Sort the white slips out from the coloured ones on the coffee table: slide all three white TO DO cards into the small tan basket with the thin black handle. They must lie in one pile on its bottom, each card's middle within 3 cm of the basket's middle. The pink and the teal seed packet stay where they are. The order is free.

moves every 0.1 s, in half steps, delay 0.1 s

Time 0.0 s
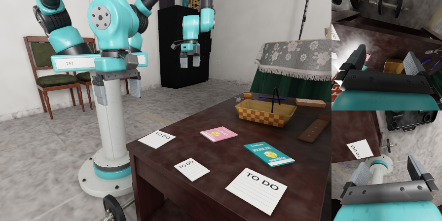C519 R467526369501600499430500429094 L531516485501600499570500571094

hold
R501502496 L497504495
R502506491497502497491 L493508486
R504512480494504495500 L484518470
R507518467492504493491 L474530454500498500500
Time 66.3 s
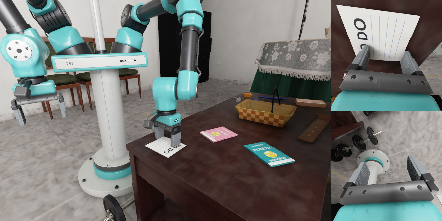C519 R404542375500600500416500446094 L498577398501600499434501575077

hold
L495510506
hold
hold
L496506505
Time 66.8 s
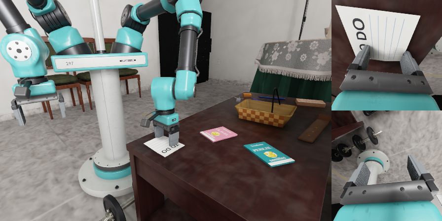C519 R404542375500600500416500446094 L497577399501600498437502578077

L496500505
L497492500
L500484494502500501496
L503484481502496501500
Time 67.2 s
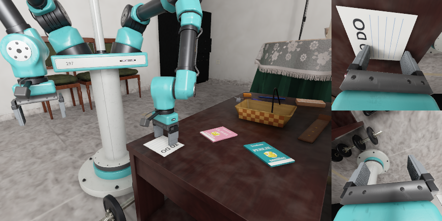C519 R404542375500600500416500446094 L496576399500600499437501578076

L501490472502492501496
L499496465500490500500
L500500463500490500496
L501504469500492500500
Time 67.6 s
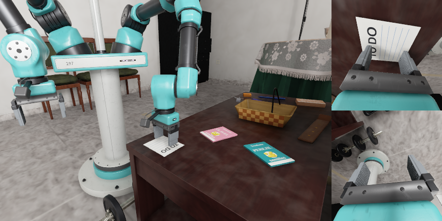C519 R404542375500600500416500446094 L496574393500600500433500574065

L501508480500494500500
L501512490500496500500
L500516497
L500514500
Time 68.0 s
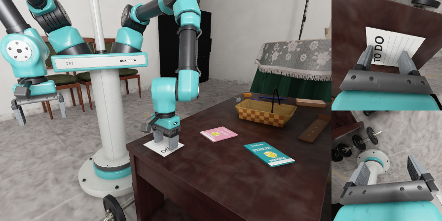C519 R404542375500600500416500446094 L496576389500600500430500571064

L500510500
L499510504
L495510509
L490510515
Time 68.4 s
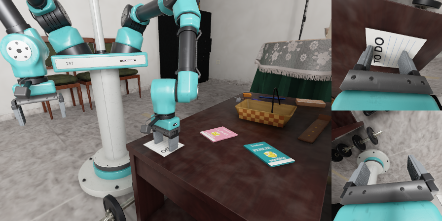C519 R404542375500600500416500446094 L496577389500600499430501571064

L483510522
L482510527
L481510528
L481510528
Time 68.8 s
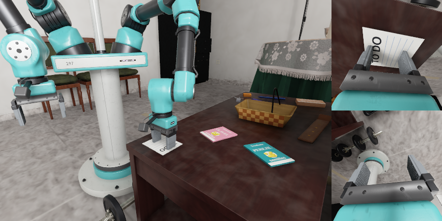C519 R404542375500600500416500446094 L494577393500600499430501571064

L479510530
L479510530
L478510529
L479510527
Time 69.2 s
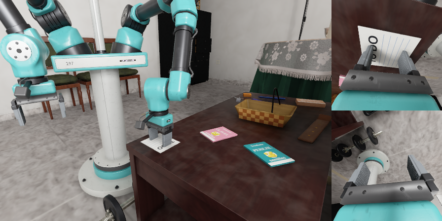C519 R404542375500600500416500446094 L491577398500600499430501571065

L479510527
L479510530
L478510531
L479510530
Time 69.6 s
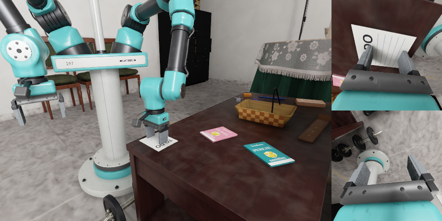C519 R404542375500600500416500446094 L487577402500600499430501571065

L479510530
L481510528
L482510527
L483510522
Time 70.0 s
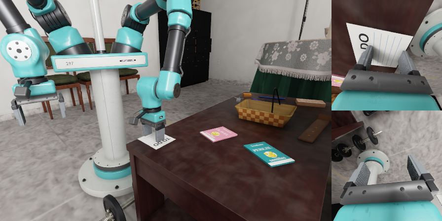C519 R404542375500600500416500446094 L484577407500600499430501571065

L488510516503500500497
hold
hold
hold
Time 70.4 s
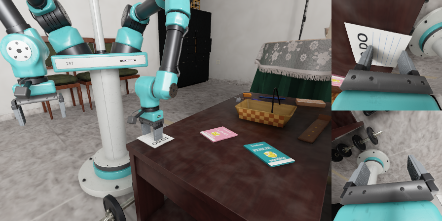C519 R404542375500600500416500446094 L482577409501600499430501571063

hold
hold
L492510509
L488510514
